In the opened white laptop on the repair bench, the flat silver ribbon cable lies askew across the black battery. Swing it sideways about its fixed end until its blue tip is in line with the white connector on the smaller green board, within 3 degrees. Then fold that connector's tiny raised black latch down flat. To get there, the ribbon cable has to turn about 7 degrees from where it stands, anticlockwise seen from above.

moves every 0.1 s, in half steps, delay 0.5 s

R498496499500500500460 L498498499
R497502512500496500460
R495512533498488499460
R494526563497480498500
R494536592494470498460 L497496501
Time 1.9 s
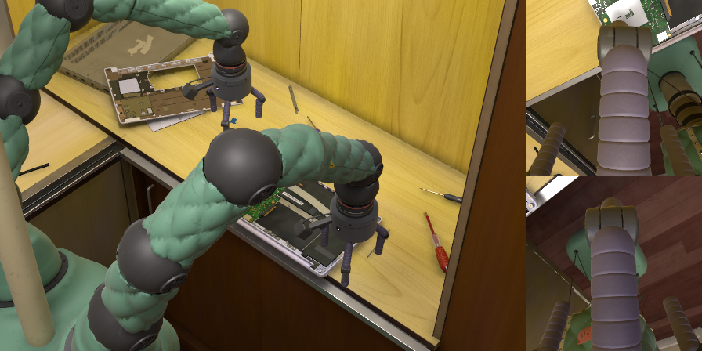C544 R537805513500600500574500433102e491694458 L481807613500600500574500433102e411708576

R493546613492464497460
R494550623492460497471
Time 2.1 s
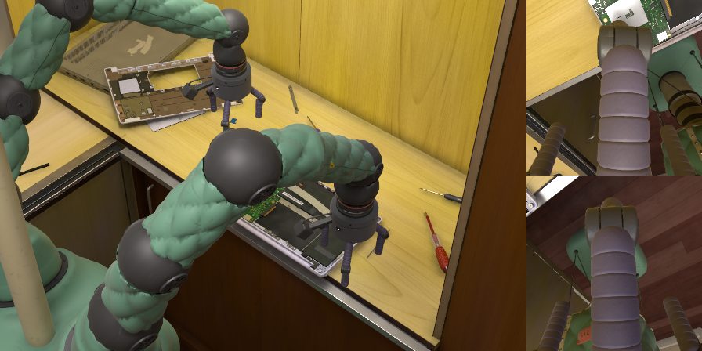C544 R537805513500600500574500433102e491694458 L481807613500600500574500433102e411708576

R491554626492460497500
R490554625492458497500
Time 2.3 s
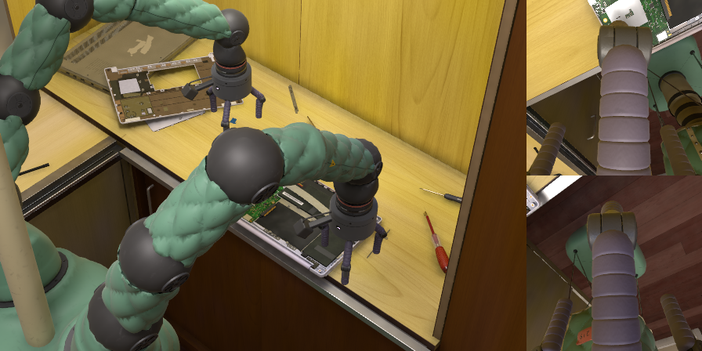C544 R537806516500600500576500435090e491695459 L481807613500600500574500433102e411708576

R490556625492458497500
R492558624493458496500
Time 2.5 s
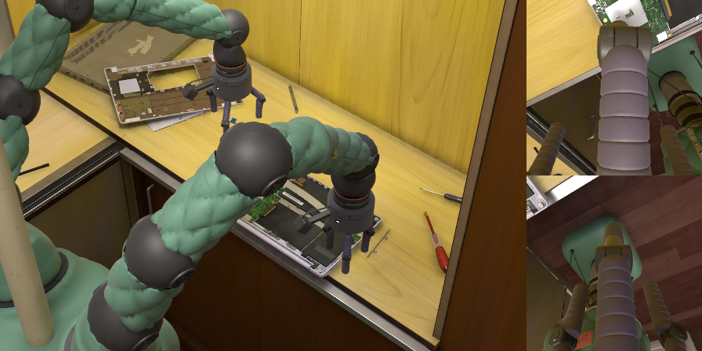C544 R536810523500600498581498442051e494697464 L481807613500600500574500433102e411708576

R494560623493460496500
R494562623495460497500
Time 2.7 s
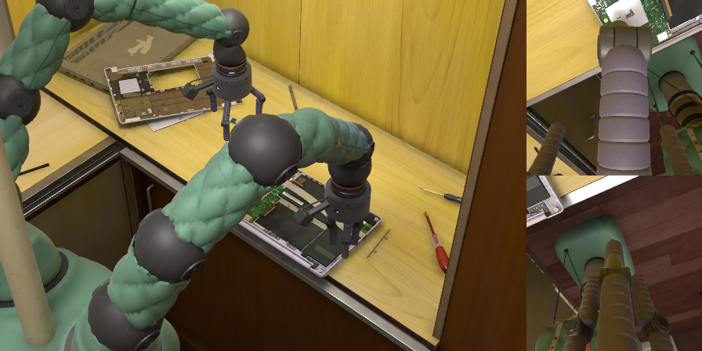C544 R536814533501600495587497451033e498700472 L481807613500600500574500433102e411708576

R493564620494460498500
R493566620494458498500
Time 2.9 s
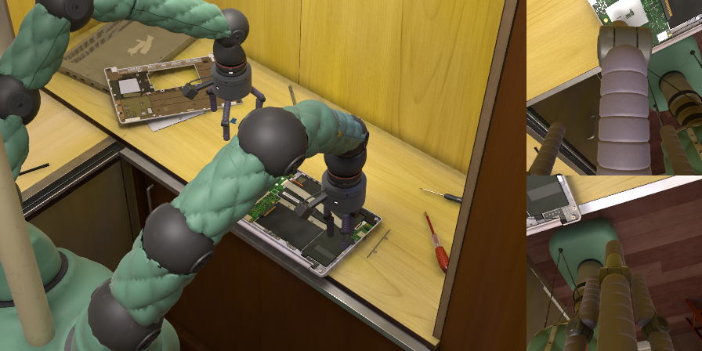C544 R535818543502600493592495461033e500705481 L481807613500600500574500433102e411708576

R494570615493458496500
R494572615493458496500
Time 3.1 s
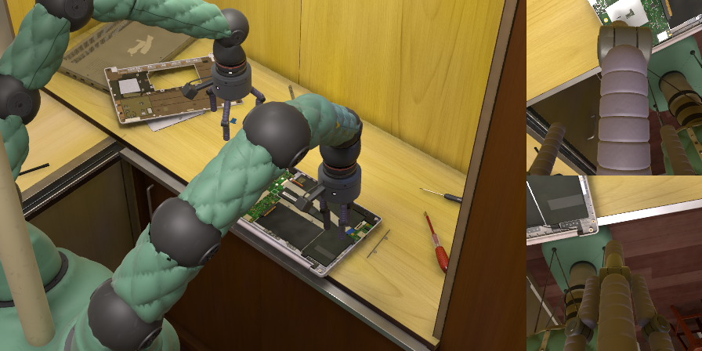C544 R535823552504600491596494472033e502710491 L481807613500600500574500433102e411708576

R494572604493462496500
R494568589495466497500
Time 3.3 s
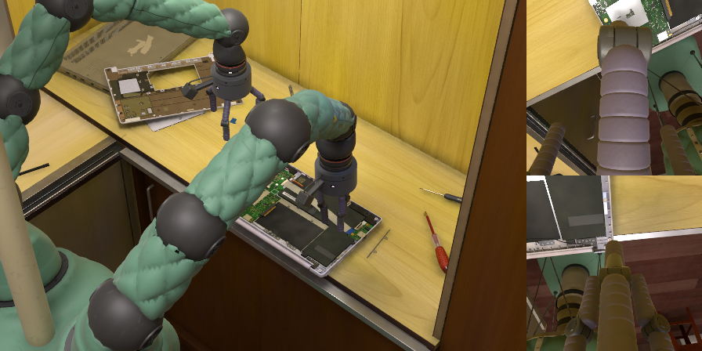C544 R535828562506599490598493482033e503716500 L481807613500600500574500433102e411708576

R497556567497472498500
R497544548498478499500
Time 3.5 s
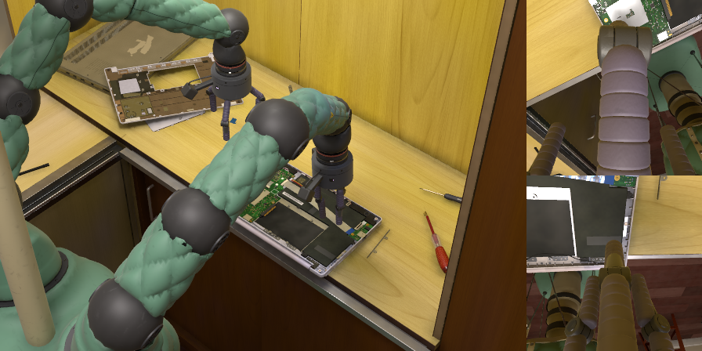C544 R534833571507599488600492494033e503723508 L481807613500600500574500433102e411708576

R500526529
R500514514
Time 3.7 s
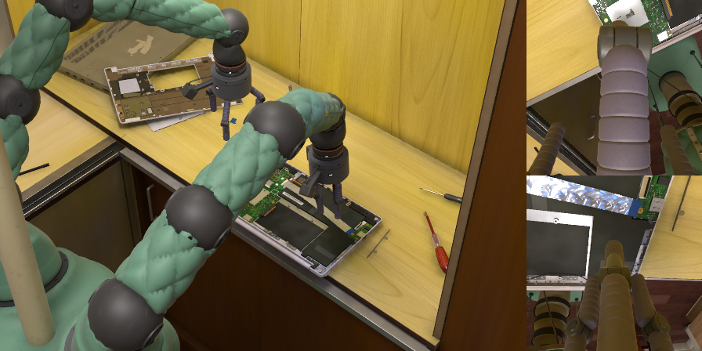C544 R534839580509599487599491505033e502730517 L481807613500600500574500433102e411708576

hold
hold
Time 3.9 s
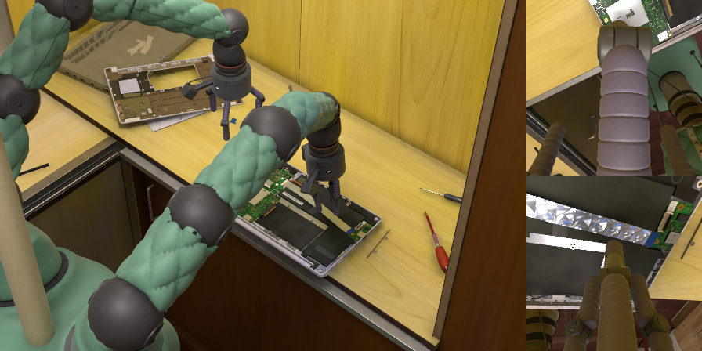C544 R533845588511598486599491514033e500739524 L481807613500600500574500433102e411708576

hold
hold
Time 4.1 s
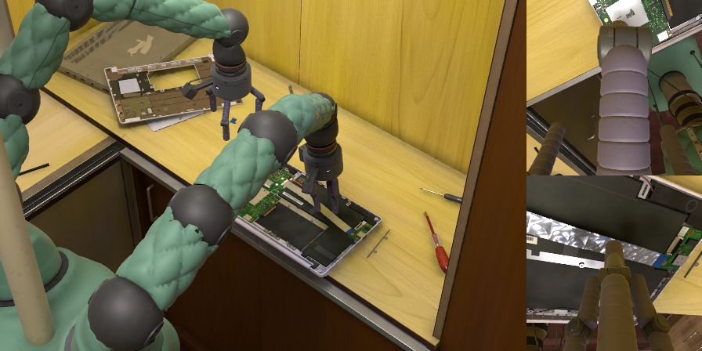C544 R533848592512598486598491520033e499744528 L481807613500600500574500433102e411708576

hold
hold
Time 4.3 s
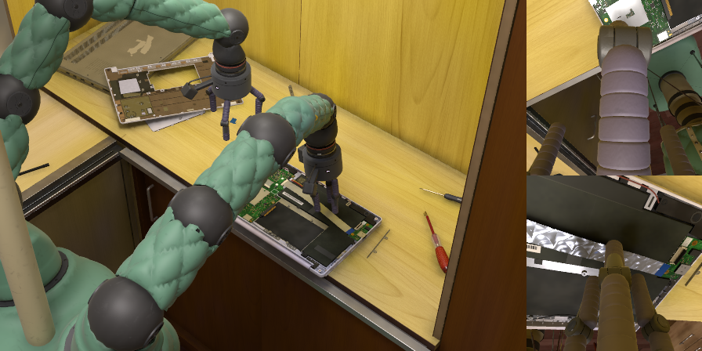C544 R533850593513598486597491522033e498747529 L481807613500600500574500433102e411708576

R499494494
hold
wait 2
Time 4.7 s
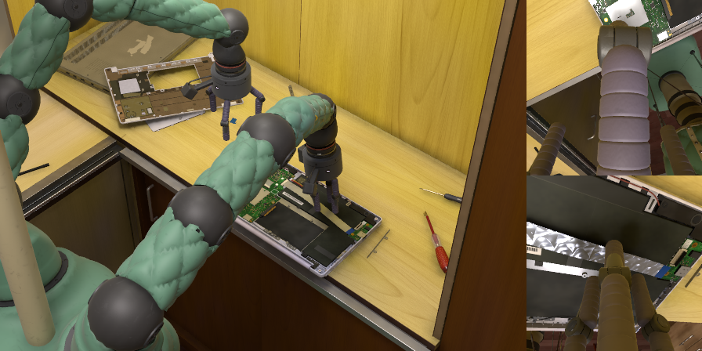C544 R533850593513598486597491522033e498747529 L481807613500600500574500433102e411708576

hold
R497504501
R496510502498498499500
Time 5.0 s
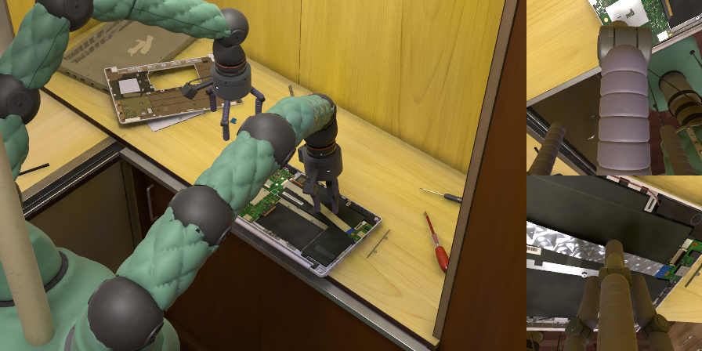C544 R533850593513598486597491522033e498747529 L481807613500600500574500433102e411708576

R495518504
R495520504
R498518503
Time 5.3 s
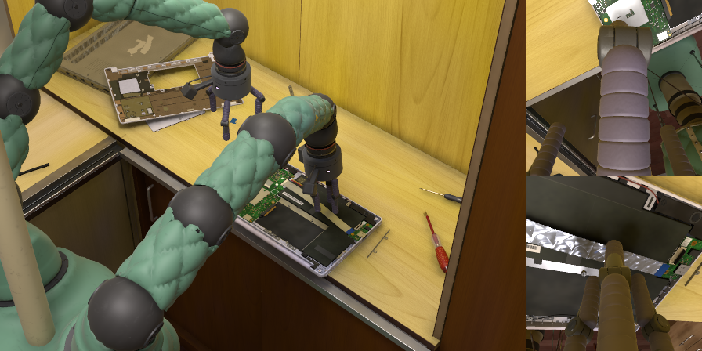C544 R533850593513598486597491522033e499747529 L481807613500600500574500433102e411708576

R500512500
hold
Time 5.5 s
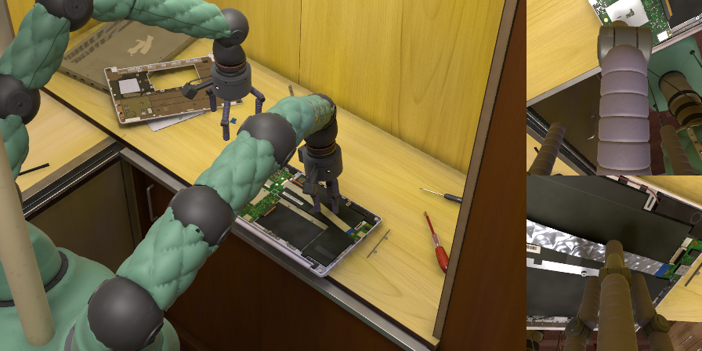C544 R533850593513598486597491522033e499747529 L481807613500600500574500433102e411708576

R499502497
hold
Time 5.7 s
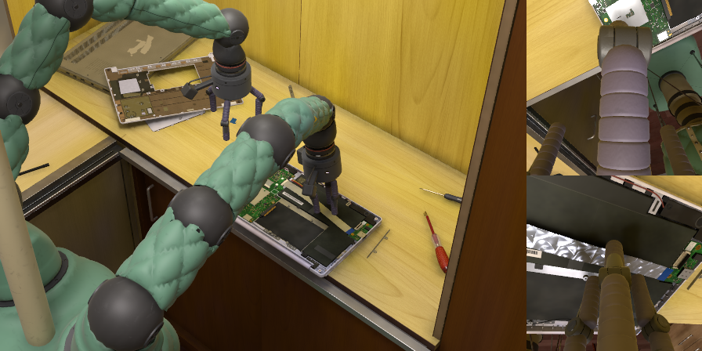C544 R533852593513598485597491523033e498748530 L481807613500600500574500433102e411708576

hold
hold
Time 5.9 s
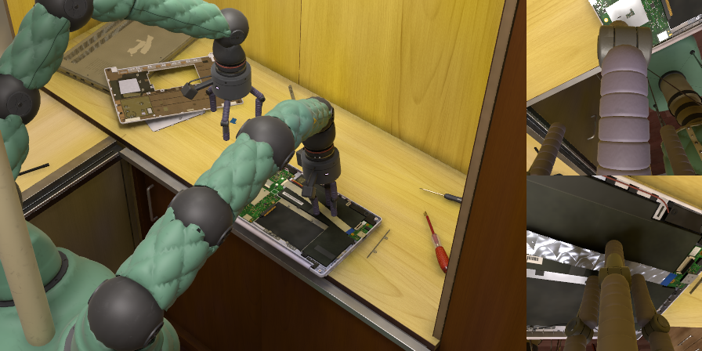C544 R533853594513598485597490523033e498750530 L481807613500600500574500433102e411708576

R498496499500500500488
hold
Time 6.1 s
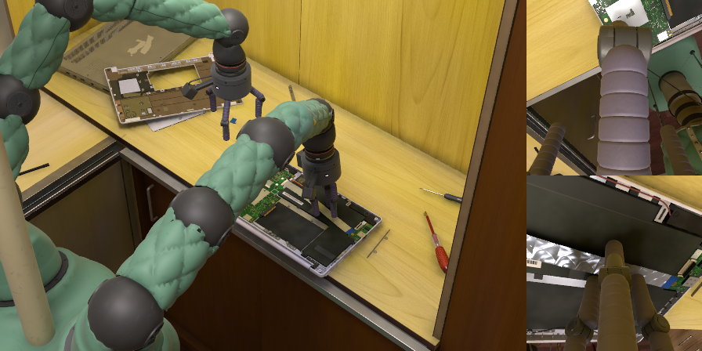C544 R533854594513598485597490523033e498751531 L481807613500600500574500433102e411708576

hold
hold
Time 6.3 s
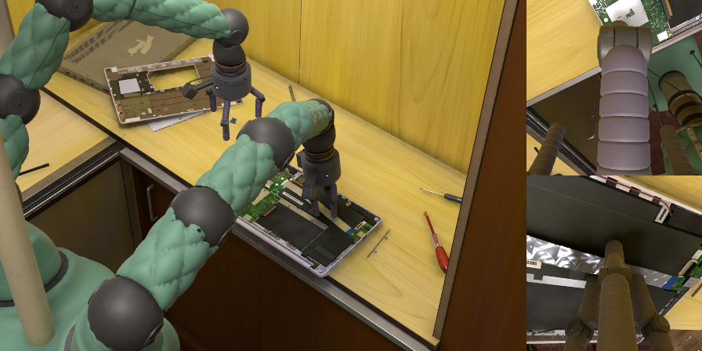C544 R533854594513598485597490523033e498751531 L481807613500600500574500433102e411708576

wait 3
R498492499494502494500
R496486499489502488500
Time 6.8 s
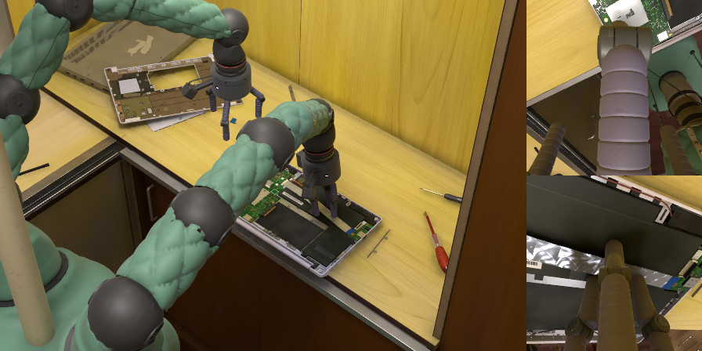C544 R533854594513598485597490523032e498751531 L481807613500600500574500433102e411708576

R495478504482500481500
R494474506477498477500
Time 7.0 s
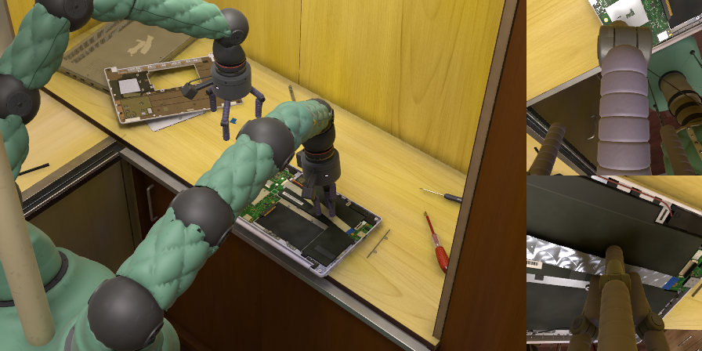C544 R533854594513598485597490523023e498751531 L481807613500600500574500433102e411708576

R497476508478494479500
R503480507482490483500
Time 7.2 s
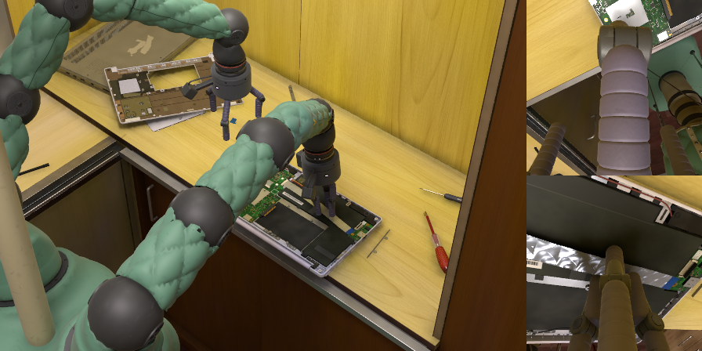C544 R533854594513598485597490523023e498751531 L481807613500600500574500433102e411708576

R509488508491488489500
R512494508496486495500
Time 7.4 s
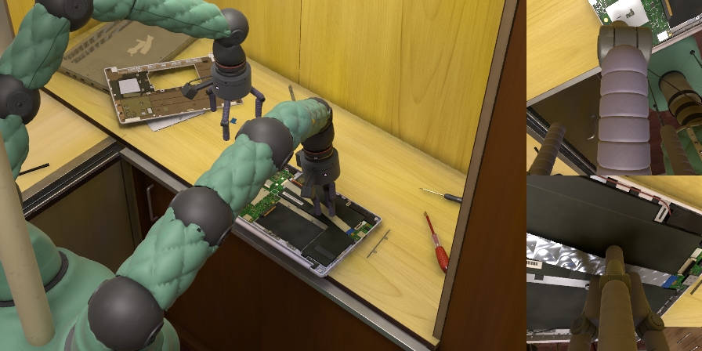C544 R532854594515597483597489522023e497751532 L481807613500600500574500433102e411708576

R511502505500488500500
R508510503503490502500
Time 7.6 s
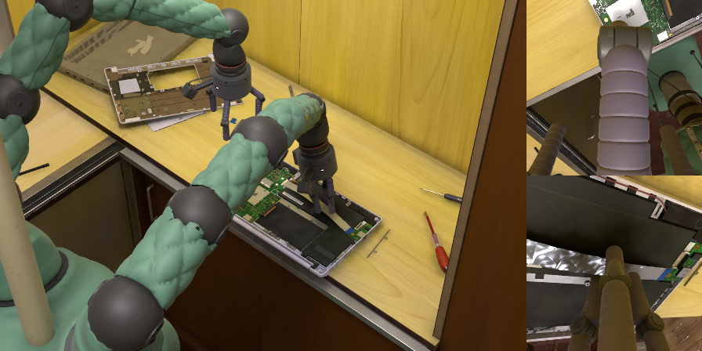C544 R532852594521595478596485523023e494753534 L481807613500600500574500433102e411708576

R506514499509494508500
R504514498515496514500
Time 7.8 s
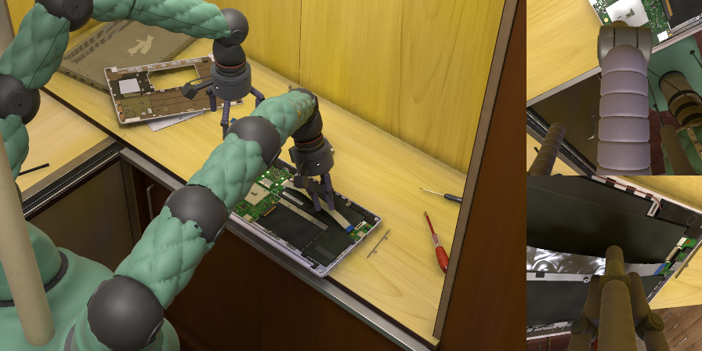C544 R532851595526593473595481526023e492755537 L481807613500600500574500433102e411708576

R504512498518498519500
R504510498521498523500
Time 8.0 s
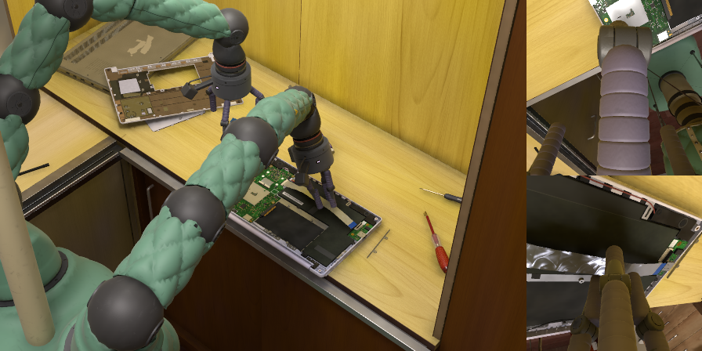C544 R533850596529591472593479530023e491756537 L481807613500600500574500433102e411708576

R503506499518498519500
R503504499515498517500
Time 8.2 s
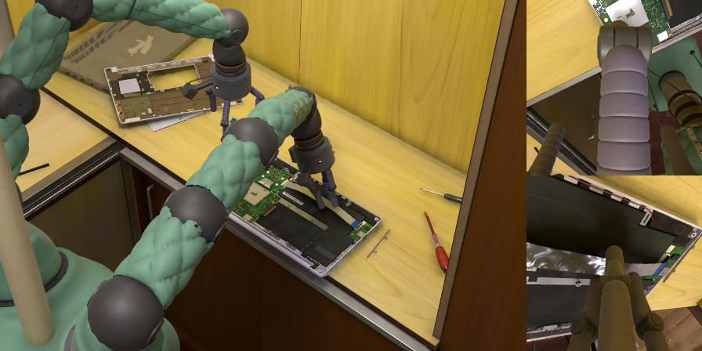C544 R534851597530592473592480533023e491757537 L481807613500600500574500433102e411708576

hold
hold
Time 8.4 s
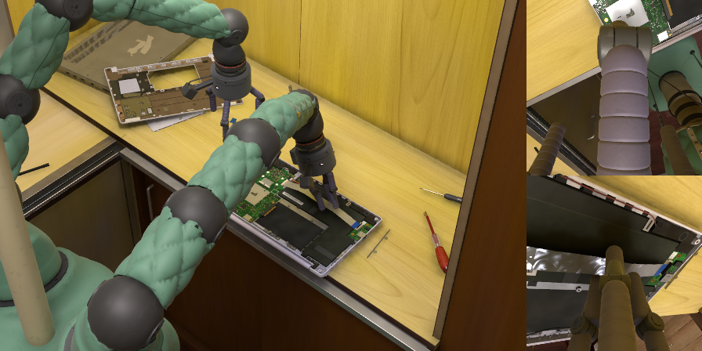C544 R534852597527593476592482533023e493756536 L481807613500600500574500433102e411708576

hold
hold
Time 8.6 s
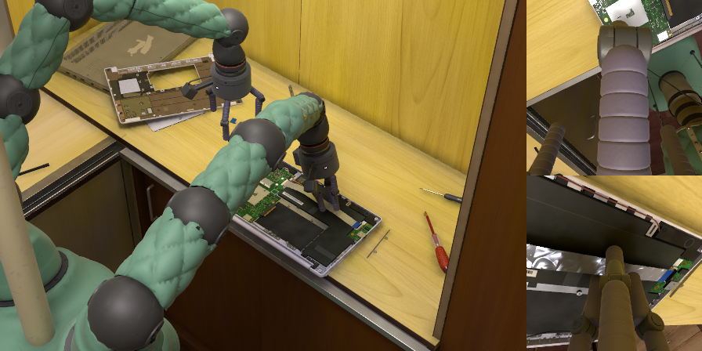C544 R535853597522596481593485533023e495754534 L481807613500600500574500433102e411708576

R499496497500500500510
hold
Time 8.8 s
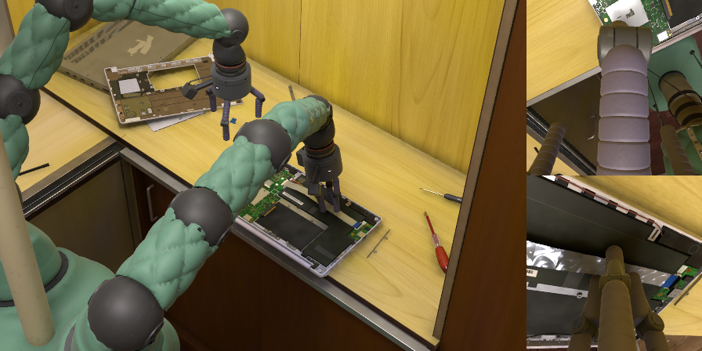C544 R535854597517597486594488533023e497753533 L481807613500600500574500433102e411708576

hold
R499496497
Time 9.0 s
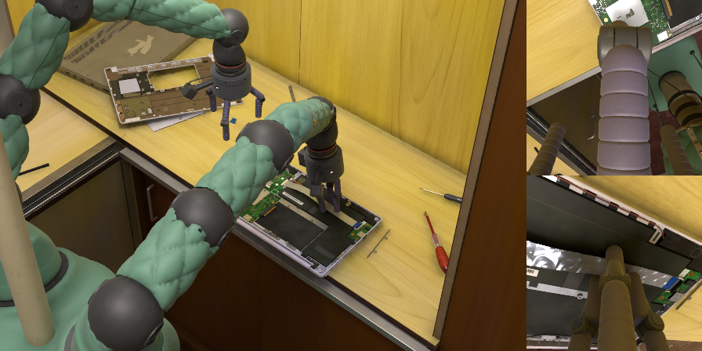C544 R535854597515598487594490533023e498753532 L481807613500600500574500433102e411708576

hold
hold
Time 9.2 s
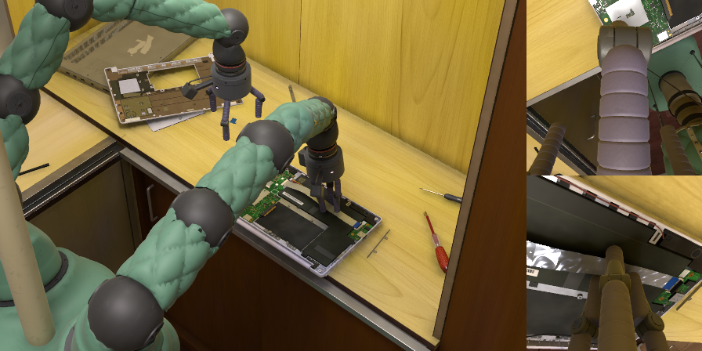C544 R535854597515598488594490533023e498753532 L481807613500600500574500433102e411708576

hold
hold
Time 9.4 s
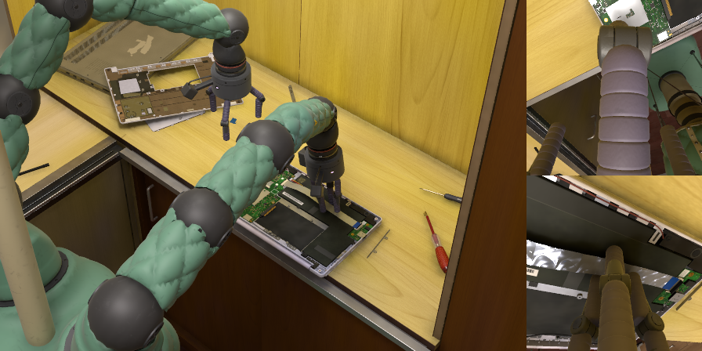C544 R535854597515598488594490533024e498753532 L481807613500600500574500433102e411708576

R499494497
R507486493
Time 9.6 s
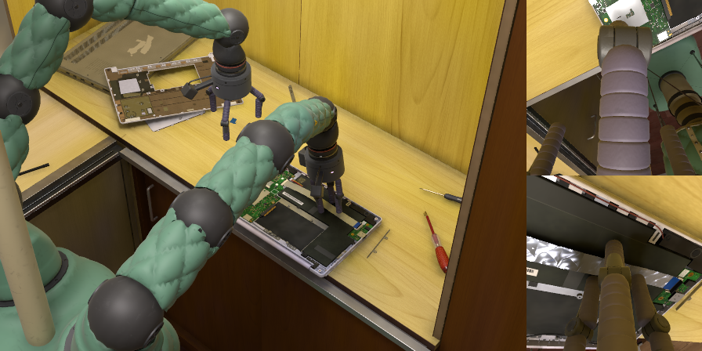C544 R535854597515598487594490533033e498753532 L481807613500600500574500433102e411708576

R518478488503500499500
R541472474505500496500
R563474462506500494500
R580482452507500493500
R589490448509500494500
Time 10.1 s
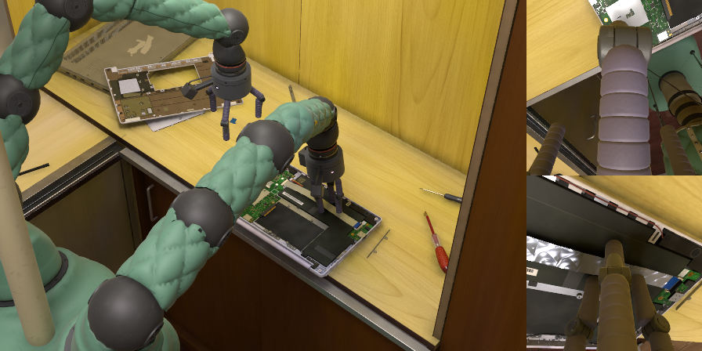C544 R535854597515598487594490533033e498753532 L481807613500600500574500433102e411708576

R582496451509500494500
R570502455506500494500
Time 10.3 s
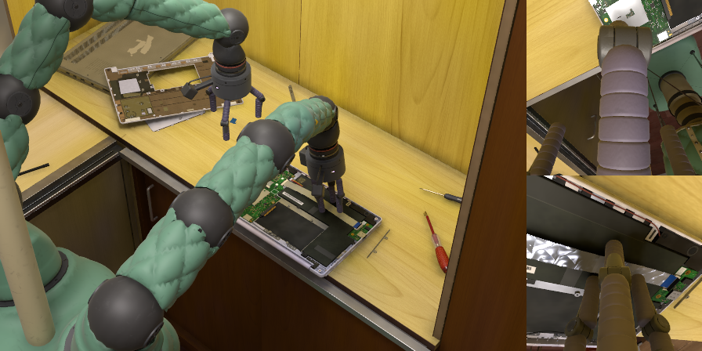C544 R536853596515598488594490533033e498752531 L481807613500600500574500433102e411708576

R552502465
R534504474502500497500
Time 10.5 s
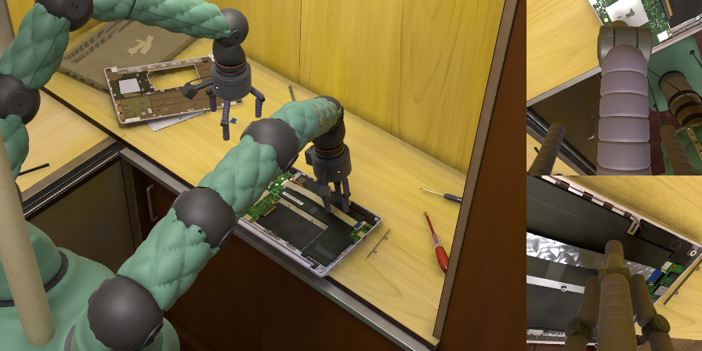C544 R540851594516598489594488533033e500750529 L481807613500600500574500433102e411708576

R520502484
hold
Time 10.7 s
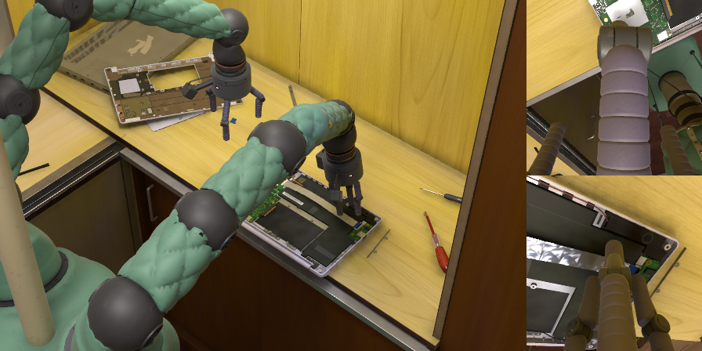C544 R547850590518598491593486533033e504748525 L481807613500600500574500433102e411708576

R502498497501500498500
hold
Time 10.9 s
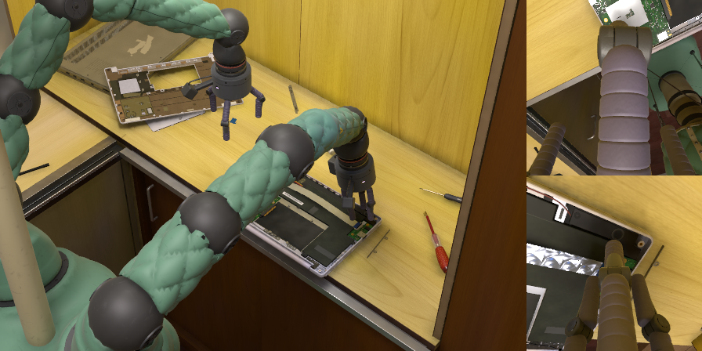C544 R553851587519598494593484532033e507748522 L481807613500600500574500433102e411708576

hold
hold
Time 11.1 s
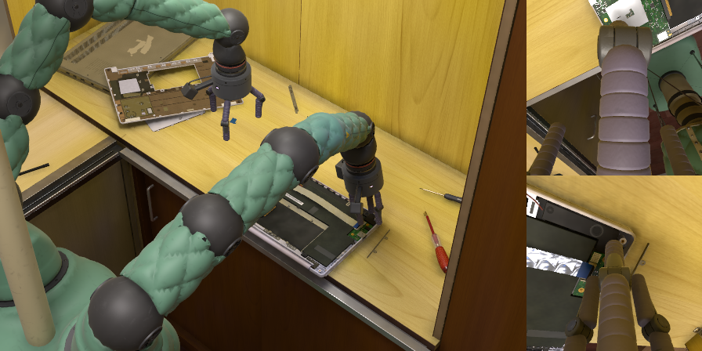C544 R557851585520598494593483532033e508748521 L481807613500600500574500433102e411708576

hold
hold
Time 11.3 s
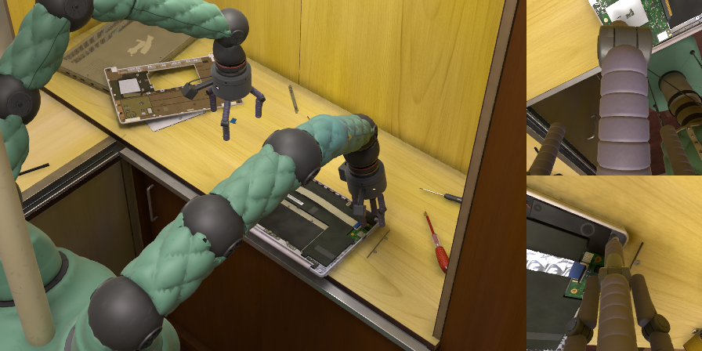C544 R558852584520598494593483532033e509748520 L481807613500600500574500433102e411708576

hold
R497496501
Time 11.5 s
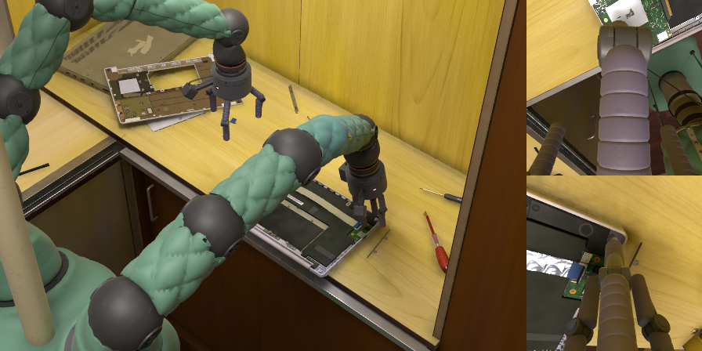C544 R558852584521598495593482532033e509748520 L481807613500600500574500433102e411708576

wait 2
R497500498
R496502499
R493504500
R493504503500502500500
